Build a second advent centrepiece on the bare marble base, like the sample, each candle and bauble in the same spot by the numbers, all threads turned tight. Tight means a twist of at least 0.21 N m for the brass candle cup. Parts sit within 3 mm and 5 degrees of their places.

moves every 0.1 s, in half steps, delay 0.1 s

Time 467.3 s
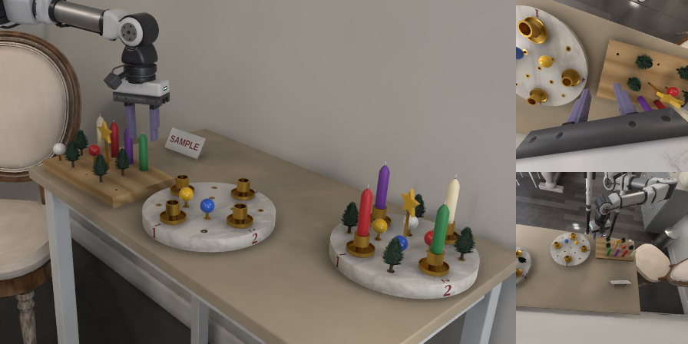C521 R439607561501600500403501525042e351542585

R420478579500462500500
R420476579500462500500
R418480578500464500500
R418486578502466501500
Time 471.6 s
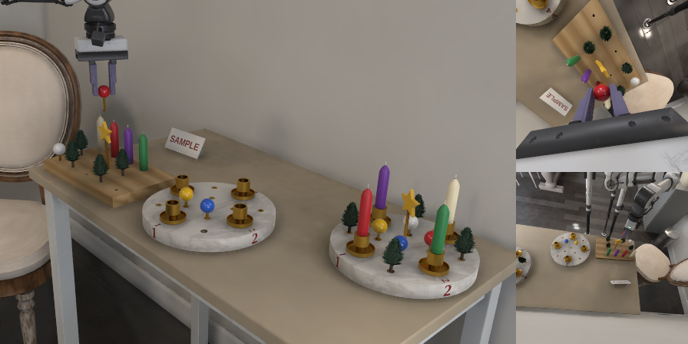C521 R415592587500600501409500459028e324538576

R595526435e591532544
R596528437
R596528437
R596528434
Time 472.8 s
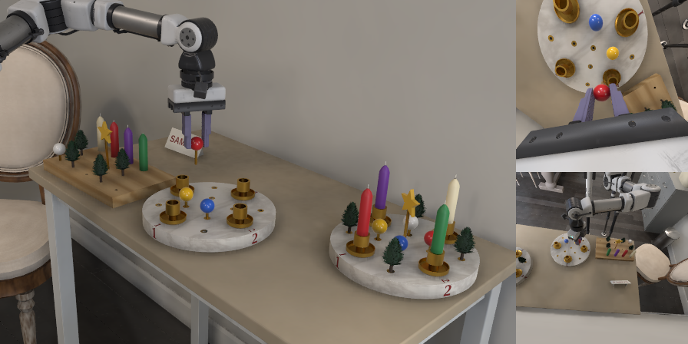C521 R474608548499600500409499459028e388544582

R591532440
R581538445
R555546465
R526548485
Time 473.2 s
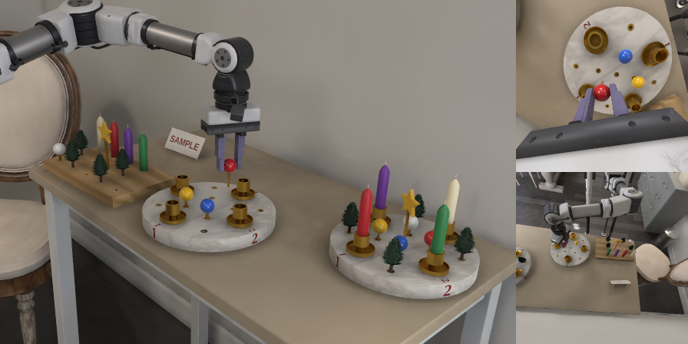C521 R491616535499600500409499459028e408549574

R507532498
hold
hold
hold
R497512500
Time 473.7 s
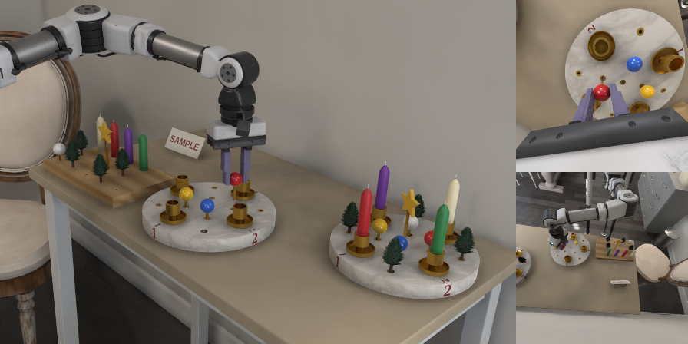C521 R493621534500600500409500459028e412552572

R497524500
R497528500
R500522500
R500516500
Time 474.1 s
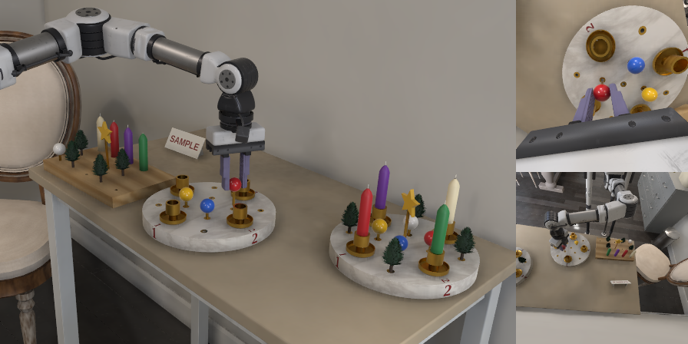C521 R493625534500600500409500459028e412554573

R500514500
hold
hold
hold
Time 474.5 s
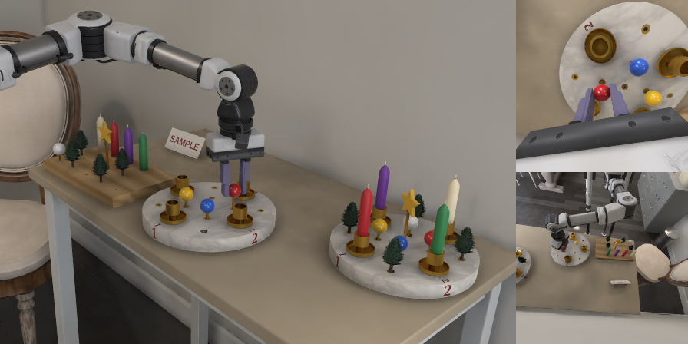C521 R493628535500600500409500459028e412555573

R500506500
R500514500
R500520500
R500518500500500500514
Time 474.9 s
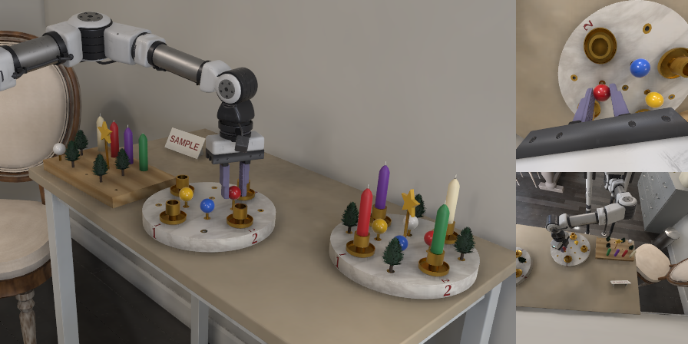C521 R493629535500600500409500459028e412556573

R500512500
hold
hold
hold
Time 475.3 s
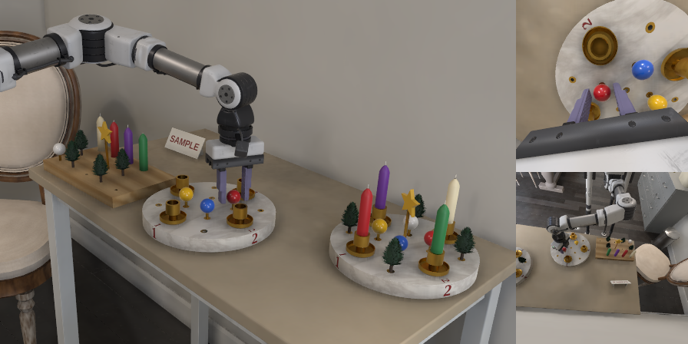C521 R493631534500600500409500459042e413557573

hold
hold
hold
R500480500
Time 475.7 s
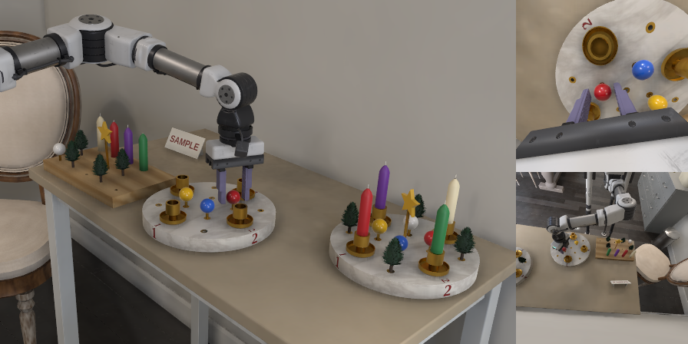C521 R493631534500600500409500459042e413557573

R499460502
R495444503
R484442507500502500500
R454452524500506500500
